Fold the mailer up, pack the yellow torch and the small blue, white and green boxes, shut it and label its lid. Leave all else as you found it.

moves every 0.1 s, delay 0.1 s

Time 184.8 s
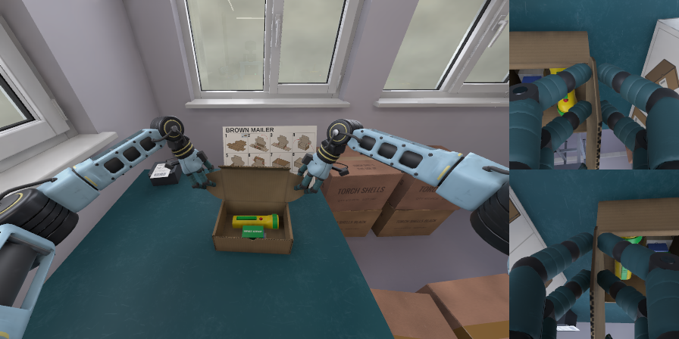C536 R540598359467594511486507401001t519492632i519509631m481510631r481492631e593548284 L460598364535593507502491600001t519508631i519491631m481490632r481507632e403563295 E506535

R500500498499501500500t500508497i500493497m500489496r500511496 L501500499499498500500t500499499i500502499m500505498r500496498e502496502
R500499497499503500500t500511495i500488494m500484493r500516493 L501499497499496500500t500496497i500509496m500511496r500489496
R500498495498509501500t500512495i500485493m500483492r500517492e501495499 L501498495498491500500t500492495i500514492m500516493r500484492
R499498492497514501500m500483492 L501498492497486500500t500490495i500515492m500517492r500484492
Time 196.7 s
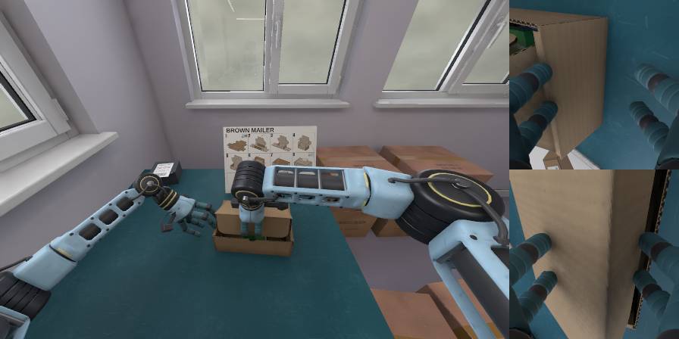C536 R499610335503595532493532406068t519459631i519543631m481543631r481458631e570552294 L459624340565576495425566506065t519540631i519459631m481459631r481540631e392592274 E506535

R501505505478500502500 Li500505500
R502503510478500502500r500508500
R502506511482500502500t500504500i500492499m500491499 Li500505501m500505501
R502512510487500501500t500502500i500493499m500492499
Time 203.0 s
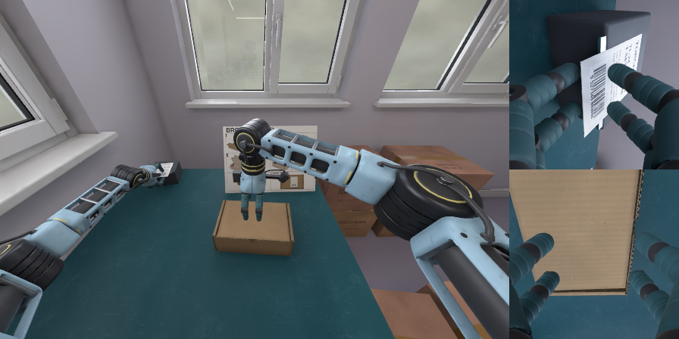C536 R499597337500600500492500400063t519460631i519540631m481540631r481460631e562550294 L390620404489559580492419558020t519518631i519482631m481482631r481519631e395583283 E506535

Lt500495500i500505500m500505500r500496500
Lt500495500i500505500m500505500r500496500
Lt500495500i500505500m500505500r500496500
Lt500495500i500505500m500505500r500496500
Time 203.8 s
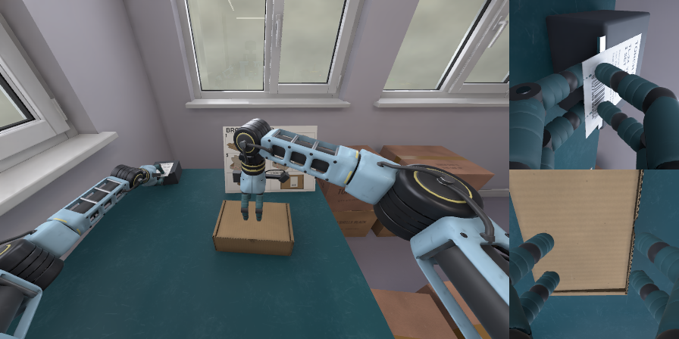C536 R499597337500600500492500400063t519460631i519540631m481540631r481460631e562550294 L390620404489559580492419558001t519508632i519491632m481491632r481510631e395582283 E506535

Lr500495500
Lt500496499i500505498m500505498r500497499
Lt500494498i500509496m500510496r500495497
Lm500510497r500495497
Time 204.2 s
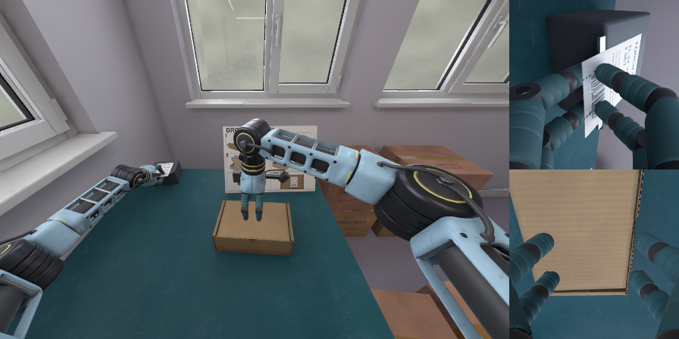C536 R499597337500600500492500400063t519460631i519540631m481540631r481460631e562550294 L390620404489559580492419558000t519508631i519492631m481493631r481508631e395582283 E506535

Li500507497m500507497r500494497
Li500506498m500506498
hold
hold
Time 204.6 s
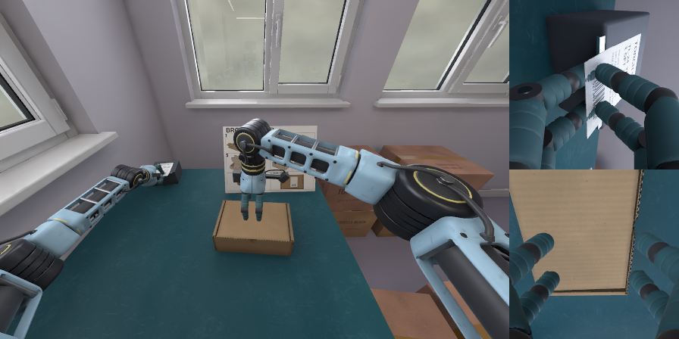C536 R499597337500600500492500400063t519460631i519540631m481540631r481460631e562550294 L390620404489559580492419558000t519508631i519493631m481493631r481508631e395583283 E506535

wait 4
L501494499
L501488500
L501480501
L500476503
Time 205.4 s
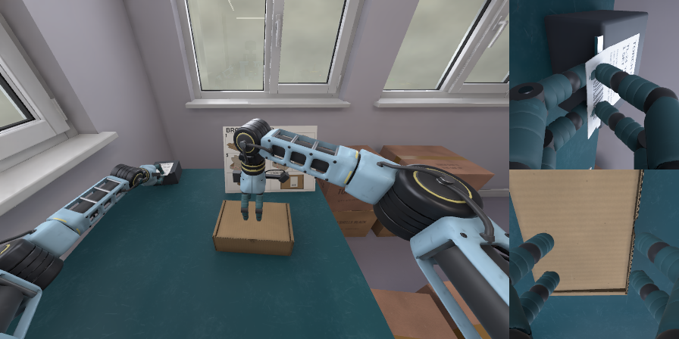C536 R499597337500600500492500400063t519460631i519540631m481540631r481460631e562550294 L390619404489559580492419558000t519508631i519494631m481494631r481508631e395582283 E506535

L500471505
L500469508
L499468511
L499467514
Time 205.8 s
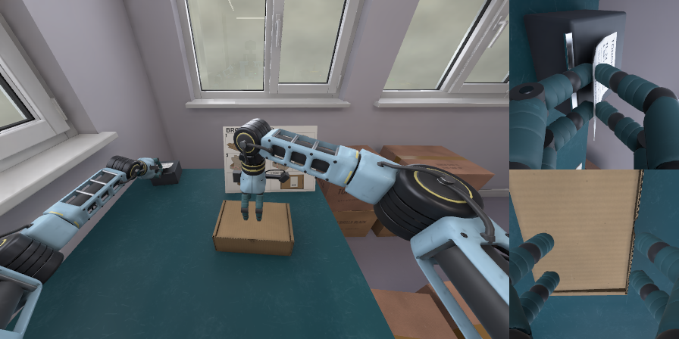C536 R499597337500600500492500400063t519460631i519540631m481540631r481460631e562550294 L390611406489559580492419558000t519507631i519494631m481495631r481508630e395579285 E506535

L498466518
L498467520
L499475515
hold
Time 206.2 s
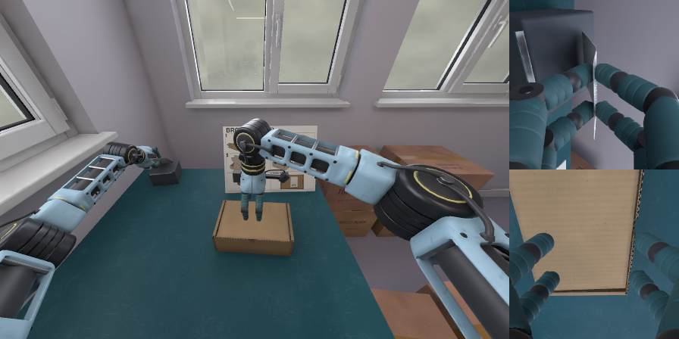C536 R499597337500600500492500400063t519460631i519540631m481540631r481460631e562550294 L389601411489559580492419558000t519507631i519494631m481495631r481508630e400575291 E506535

hold
hold
hold
hold
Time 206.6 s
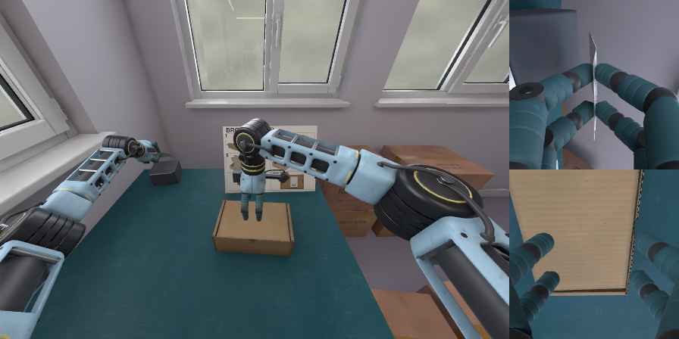C536 R499597337500600500492500400063t519460631i519540631m481540631r481460631e562550294 L389598414489559580492419558000t519507631i519494631m481495631r481508630e403572293 E506535

R515499505500478500500t500512500i500488500m500488500r500512500 L523496485501501500500
R528498510500456500500 L546493470501502500500
R540497515500438500500t500512500i500488500m500488500r500512500 L566490458502503500500
R544497516500431500500t500512500i500488500m500488500r500512500 L574490453502504500500
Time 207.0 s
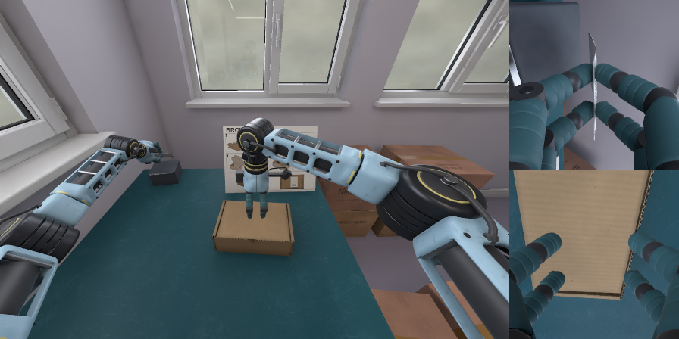C536 R504597339500600500519500402044t519471631i519531631m481531631r481469631e567550293 L396597409489558581492419558000t519507631i519494631m481495631r481508630e396575287 E506535

R545497517500429500500t500506500i500489500m500489500r500511500 L576490452502504500500
R545498517500428500500t500506500i500495500m500495500r500505500 L576491452501505500500
R545497517500428500500i500496500m500496500r500504500 L575491452501505500500
R543497516500432500500t500505499i500495499m500495499r500504499 L576490452501505499500
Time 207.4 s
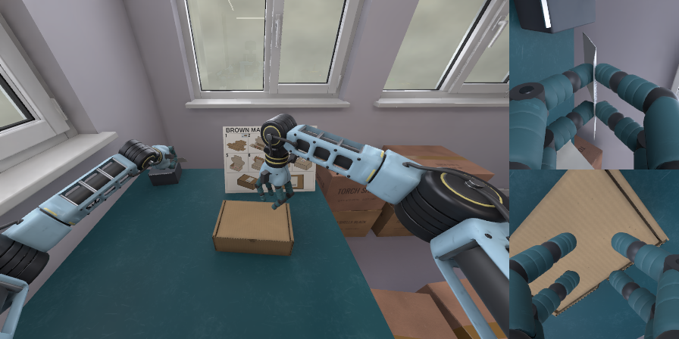C536 R516596344500600500576500435026t519479631i519521631m481521631r481479631e572551293 L416594396491556582495417556000t519507631i519494631m481495631r481508630e391577282 E506535

R532498511501450500500t500501500i500498500m500498500r500502500 L576490452501504499500
R518499506i500499500 L576490453502504499500e510506509
Rt500499500 L574494452502504500500
R502499500 L573499451502504500500
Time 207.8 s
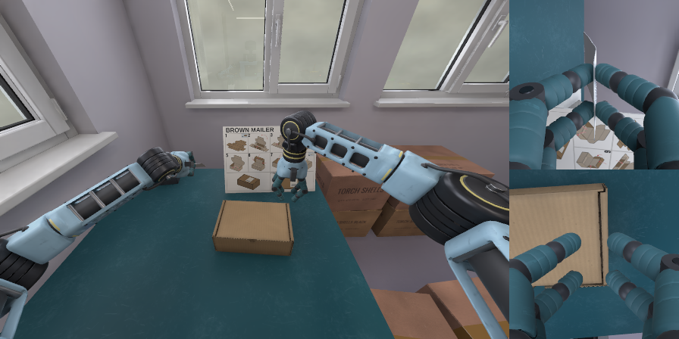C536 R527596349500600500600500490020t519482631i519518631m481518631r481482631e577551292 L440591382495555584497416555000t519507631i519494631m481495631r481508630e391579281 E506535

L573503449501504500500
L573505448501504500500
R501499499500500500500 L573506448501504500500i500504498m500504498r500494497
L572506448502504500500e537504526
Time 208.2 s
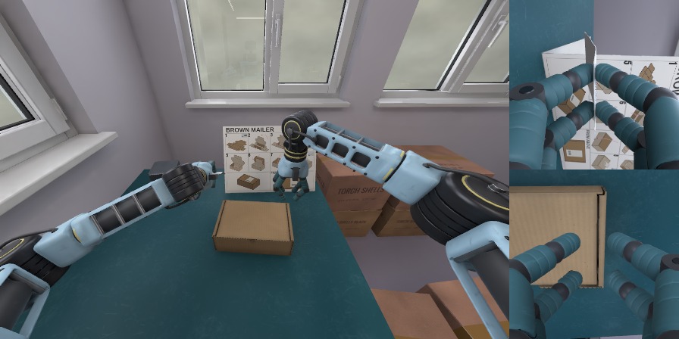C536 R527596349500600500600500493021t519481631i519518631m481518631r481481631e577551292 L463592366499553585499415553000t519507631i519494631m481495631r481508630e398583286 E506535

L573507447502504499500e539488531
L572507447502504500500e544476535
R500500498 L572507447502504500500e553475535
L568507450501504500500e558477531
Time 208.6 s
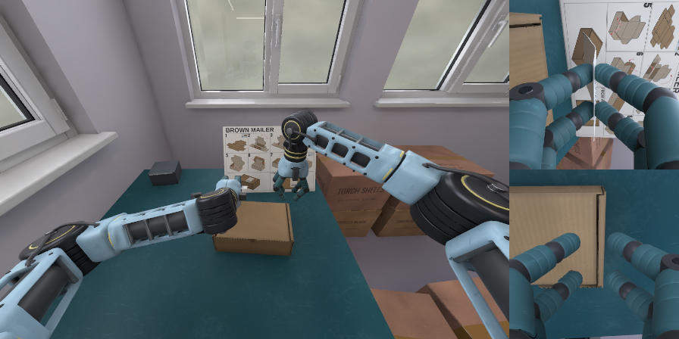C536 R527596349500600500600500493021t519481631i519518631m481518631r481481631e577551292 L486594350502551586501414551000t519507631i519494631m481494631r481507630e410583295 E506535

L549505463501503500500e546482521
L528502478e527490511
hold
hold
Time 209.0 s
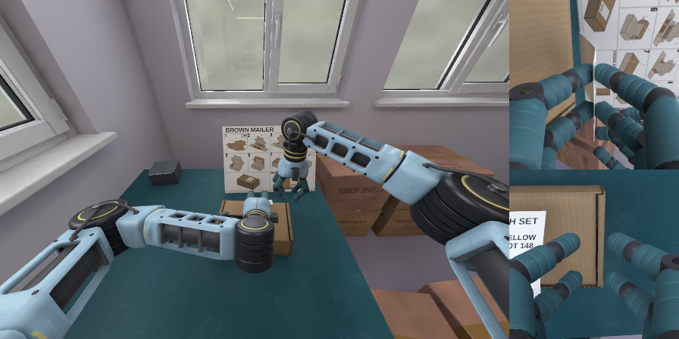C536 R527596349500600500600500493021t519481631i519518631m481518631r481481631e577551292 L503596337505549587503413549000t519507631i519494631m481494631r481507630e426576303 E506535

hold
hold
hold
hold
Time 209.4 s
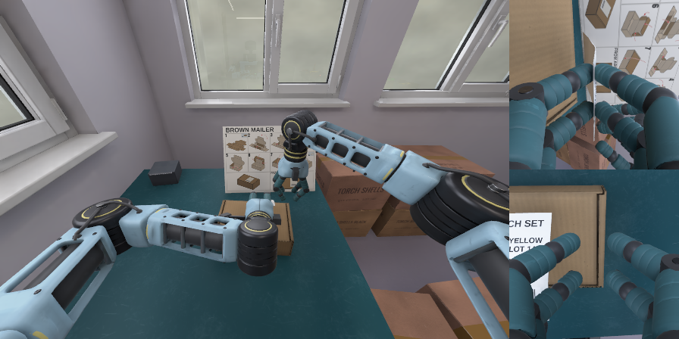C536 R527596349500600500600500493021t519481631i519518631m481518631r481481631e577551292 L504596337505550587503413550000t519507631i519494631m481494631r481507630e426576303 E506535

L499500500
hold
hold
L500500499
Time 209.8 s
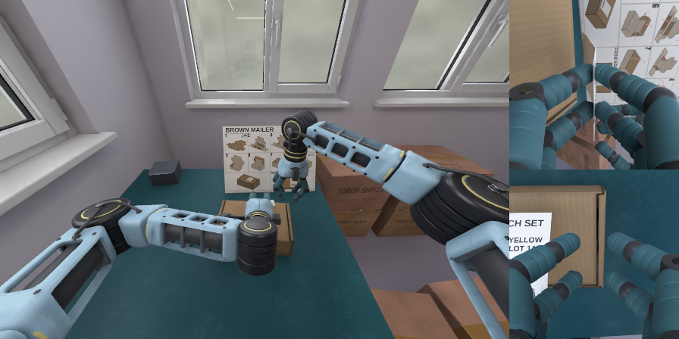C536 R527596349500600500600500493021t519481631i519518631m481518631r481481631e577551292 L503596337506550587503413550000t519507631i519494631m481494631r481507630e426576303 E506535

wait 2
L500508499500501500500e497496500
L499516500e496494500
L499519500e497495500
R499500499 L499517499e497498500
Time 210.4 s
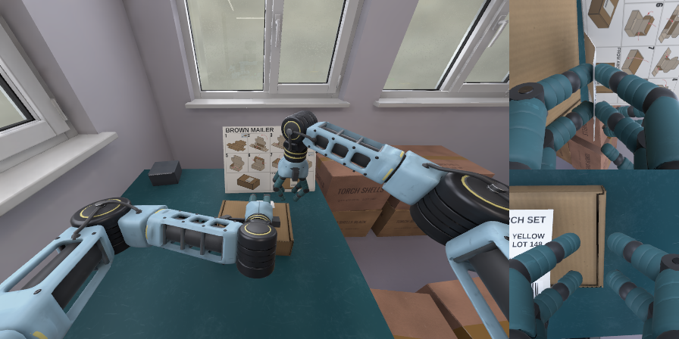C536 R527596349500600500600500493021t519481631i519518631m481518631r481481631e577551292 L503599337506550587503413550000t519507631i519494631m481494631r481507630e426576303 E506535

R493504499 L499515497499500500500e499499500
R484509500 L499515496498500500500e499500500
R471516500 L500515494498500500500e500498501
R461522500 L499516493497500500500e500497501
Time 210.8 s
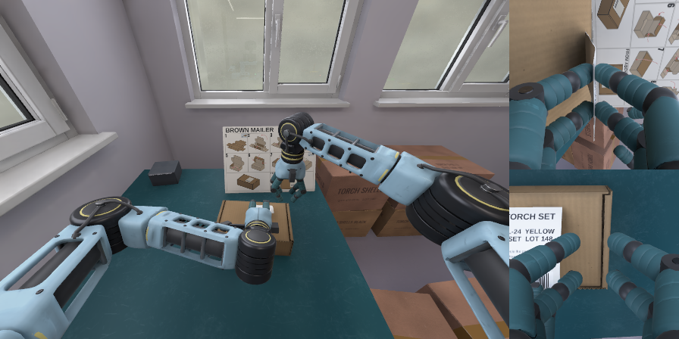C536 R524598349500600500600500493021t519481631i519518631m481518631r481481631e576552292 L503604336506550586503414550000t519507631i519494631m481494631r481507630e425575303 E506535

R455526500 L499515492495500500500e501496501
R454528500 L499515492493500501500e500496501
R461529500 L500514493491500501500e500496501
R471530500 L500513494490500501500e499495501
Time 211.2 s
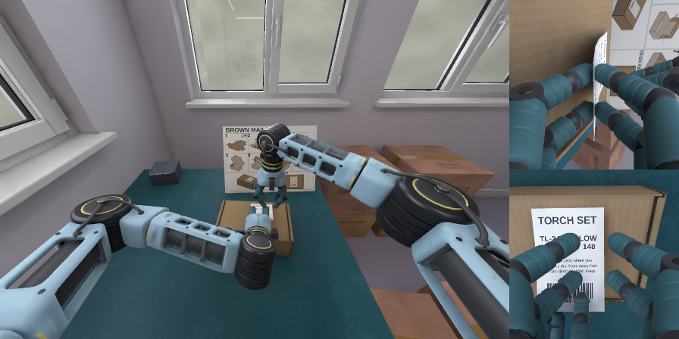C536 R511606350500600499600500493021t519481631i519518631m481518631r481481631e565555294 L503609334506555583504416555000t519507631i519494631m481494631r481507630e425574303 E506535

R483528500501501500500 L500509496
R491526499 L500504497
R497521499
R499517499
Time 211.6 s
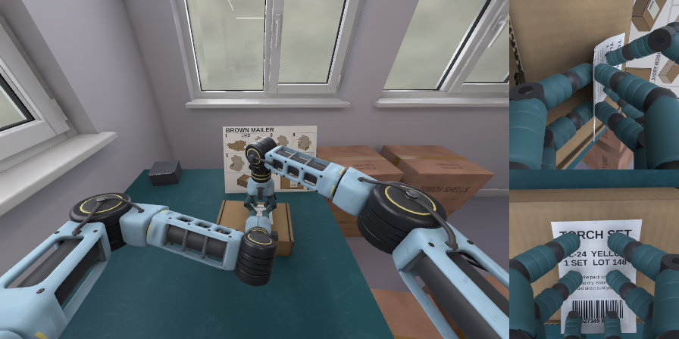C536 R505615350501600500600499492021t519481631i519518631m481518631r481481631e558559295 L503613333505561579504421561000t519506631i519493631m481494631r481507630e426573304 E506535

R500513499 Li500507497
Lm500506498
Li500509496
Rt500501500i500496499m500497500r500502500 Lt500498499
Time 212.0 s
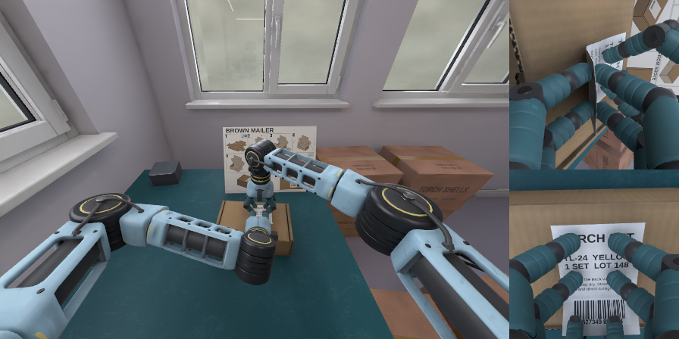C536 R504616351500600500600500492021t519482631i519519631m481519630r481482630e557560296 L503613334506561579504421561000t519506630i519492632m481493631r481507630e425573304 E506535

Rt500505499i500491498m500492498r500507498
Rt500508497i500486495m500487496r500512496
Rm500486496r500513496 Lt500499499i500504498m500503498r500498499
Rm500489497r500507497 L500498499500500500500t500499500i500499500m500499500r500499500e502495501
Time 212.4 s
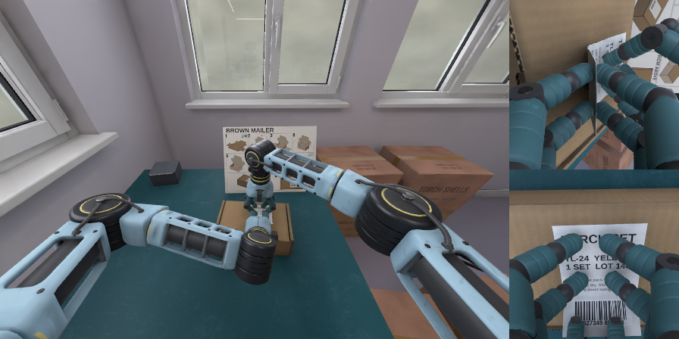C536 R504616351500600500600500493007t519486629i519509628m481515628r481489628e557560295 L503613334506561579504421561000t519506630i519492631m481493631r481507630e425573304 E506535

Rt500501501i500500501m500496500r500501500 L500497498t500502500i500497500m500498500r500502500e501491502
Rt500498502i500505502m500502502r500496502 L500497496t500504500i500495500m500496500r500504500e502486503
Rt500496503i500507503m500504503r500494503 L500496494t500507500i500493499m500492499r500508500e501486503
Ri500507503m500506503r500493503 L500496493t500506501i500495499m500494500r500505501e502486503
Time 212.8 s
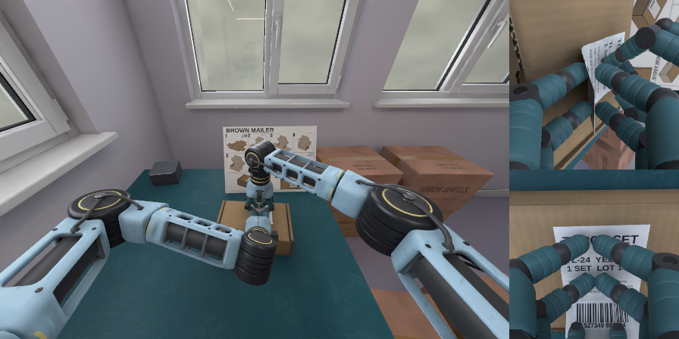C536 R504616350500600501600501493003t519489627i519508627m481508627r481493627e558560295 L503612333506561579504421561009t519510630i519485632m481488631r481511630e426570305 E506535

Rt500495503i500507503m500507504r500492504 L500495491t500504501i500497498r500504501e504489502
Ri500508503m500508504 L500494490i500500498m500499500e504489502
Rt500494503r500492504 L500493488t500501500i500502497e505488502
Ri500508503m500509503r500492503 L500492487t500501500i500504497m500500499e505488502
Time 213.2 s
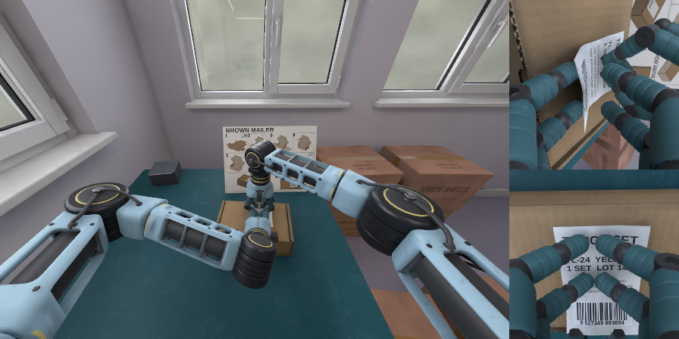C536 R504616350500600501600501493004t519489628i519509628m481508627r481492627e558560295 L503612332506561579504421561017t519514631i519481632m481483632r481514631e426567305 E506535

Rr500492503 L500493487i500503499m500503498e504486502
Rm500508503r500492503 L500493489m500503498e502486502
Rt500495502i500506502 L500497495i500501501e503489501
Lm500501500
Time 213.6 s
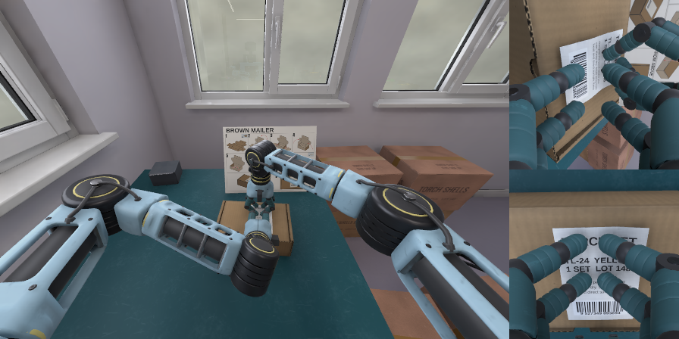C536 R504616351500600501600500492008t519487629i519511629m481511628r481490628e558560296 L503609328506561579504421561014t519515631i519485630m481484631r481514631e428562306 E506535

L500499499
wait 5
L500501501
L500501502
hold
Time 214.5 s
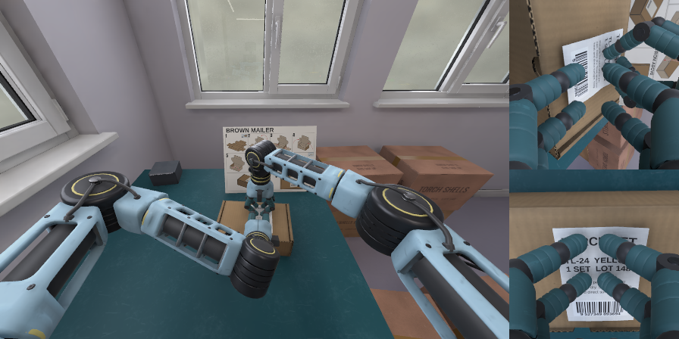C536 R504616351500600501600500492008t519487629i519512629m481511628r481490628e557560296 L503609328506561579504421561014t519515631i519485631m481485631r481514631e428561306 E506535

hold
hold
R502508499e500504500 L499488488493500501500t500506500i500494500m500495500r500506500e499483500
R502506499e499502500 L496477477486500501500t500518500i500483500m500483500r500518500e497475498
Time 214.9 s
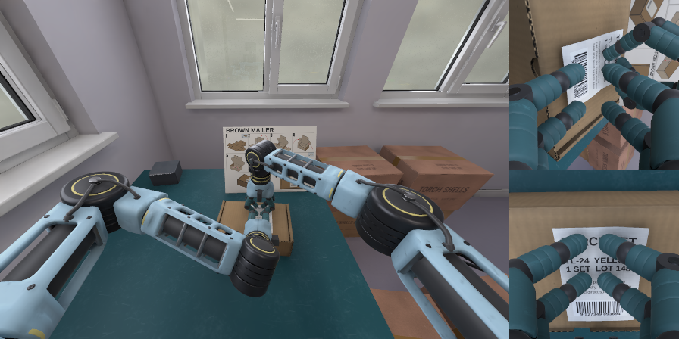C536 R504616351500600501600500492008t519487629i519512629m481511628r481490628e557560296 L503609328505561579504421561014t519515631i519485631m481485631r481515631e428561306 E506535

R501505497 L486470474483500501500t500527500i500473500m500473500r500527500e483473495
R501504494 L474471480483500501500
R500504488 L458475490485500501500
R499505482 L446478499487500501500
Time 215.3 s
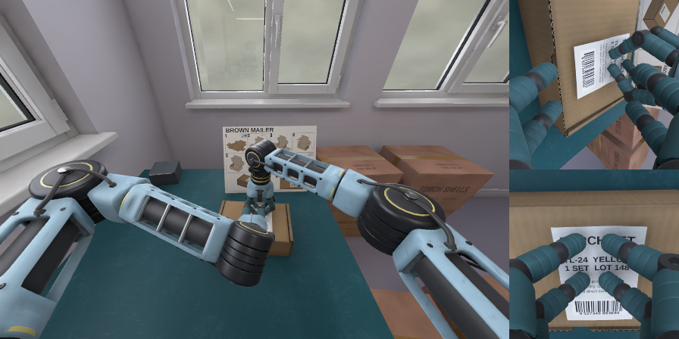C536 R504616350500600501600500492012t519486629i519514629m481512629r481488629e558560295 L497601320505574567505433574064t519541632i519461632m481461631r481539631e423554305 E506535

R499505478 L439479504488500501500
R499505476i500503501 L436480506489500501500
R500505476 L435481507489500501500
R500505477 L438482506490500501500
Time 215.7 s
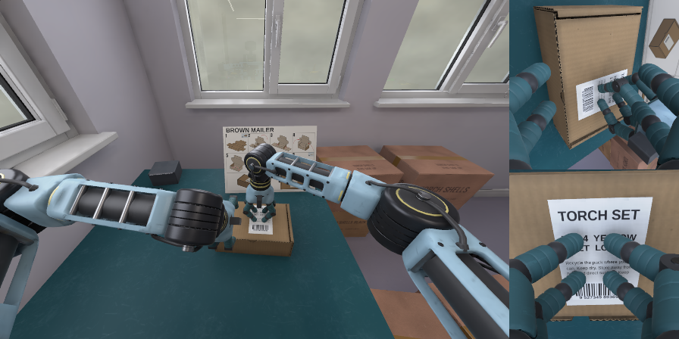C536 R504616344500600501600500492015t519484630i519516630m481516630r481484630e563560295 L479595321505582557506443582070t519543631i519457631m481457631r481542631e403552295 E506535

R500505477 L455487504493500501500
R500505478
R500503481 L491497500
R501500486
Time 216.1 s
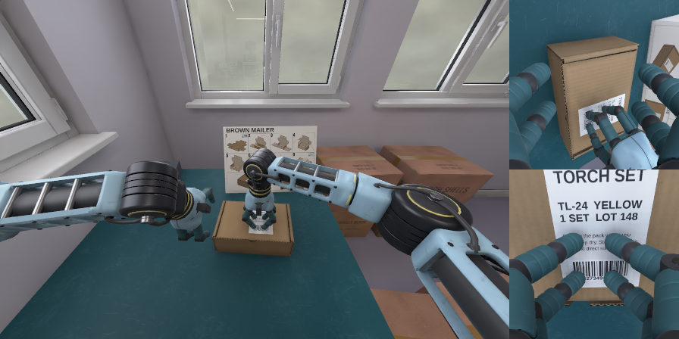C536 R503616337500600502600500492016t519484630i519516630m481516630r481484630e567560295 L465591323505586550506449586070t519543631i519457631m481457631r481542631e389553282 E506535

R501490491
R501481494
R501480497t500498501m500502500r500498500
hold
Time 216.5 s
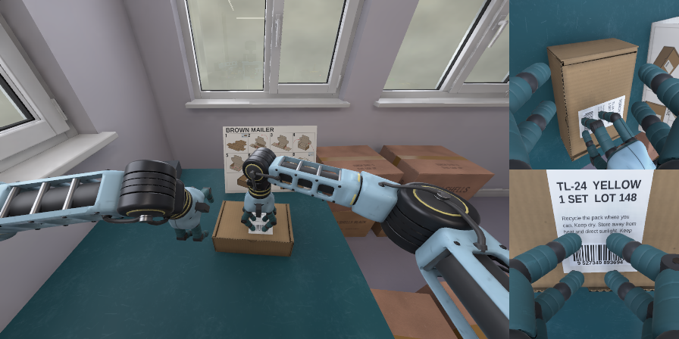C536 R503613334500600501600500492019t519482631i519517630m481517631r481483631e569559294 L465591323504586550506450586070t519543631i519457631m481457631r481542631e388553281 E506535

Rt500499500
hold
hold
R510484499t500491500i500510500m500509500r500491500
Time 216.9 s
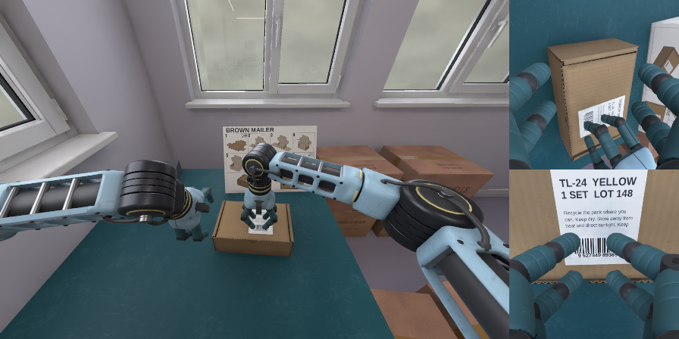C536 R503611334500600500600500492020t519481631i519518631m481519631r481481631e568558294 L465591323504586550506450586070t519543631i519457631m481457631r481542631e388553281 E506535

R521470499t500482500i500519500m500518500r500482500
R533459498r500483500
R541459496m500511500
R550462494i500505500
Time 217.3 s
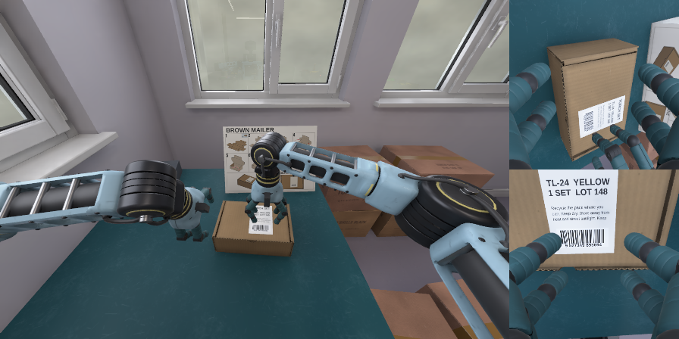C536 R510602334500600501600500492052t519465631i519533631m481534631r481466631e573554293 L465591323504586550506450586070t519543631i519457631m481457631r481542631e388553281 E506535

R557466493
R562470492
R564471491
R565472490
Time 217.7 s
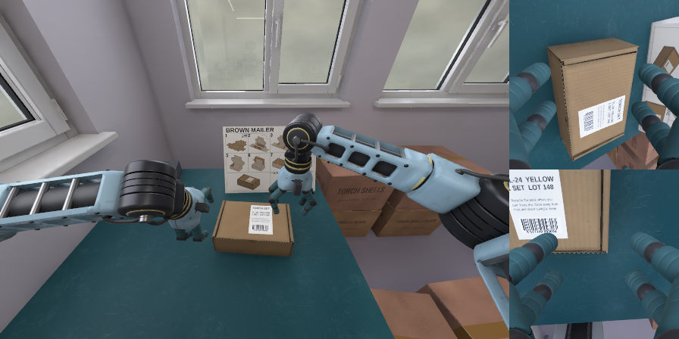C536 R529590332500600501600500492057t519464631i519536631m481537631r481463631e590550286 L465591323504586550506450586070t519543631i519457631m481457631r481542631e388553281 E506535

R562474491
R545481493
R526489495 L500499499
hold
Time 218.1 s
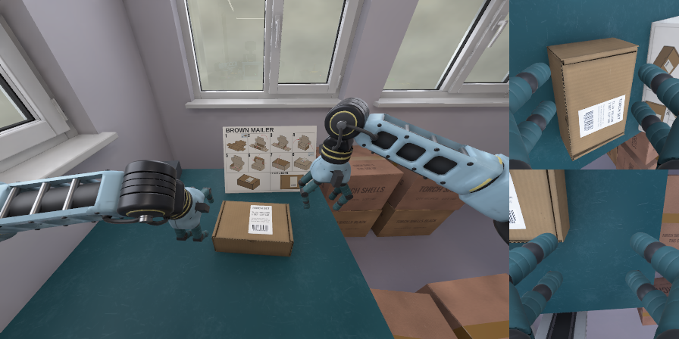C536 R544584330500600501600501492057t519463631i519536631m481537631r481463631e599549281 L465591323504586550506450586070t519543631i519457631m481457631r481542631e388553281 E506535

hold
hold
hold
hold
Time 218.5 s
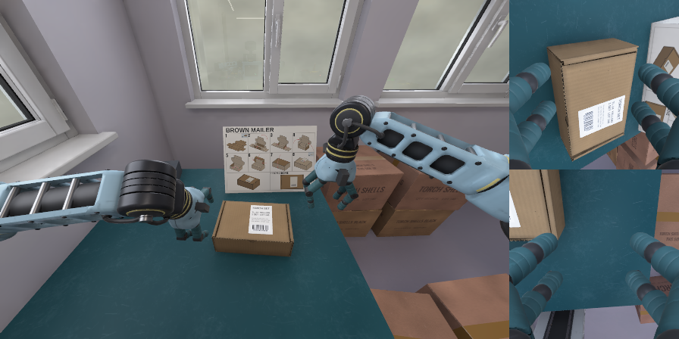C536 R546583330500600500600500492057t519463631i519536631m481537631r481463631e600548280 L465591323504586550506450586070t519543631i519457631m481457631r481542631e388553281 E506535

hold
hold
hold
hold
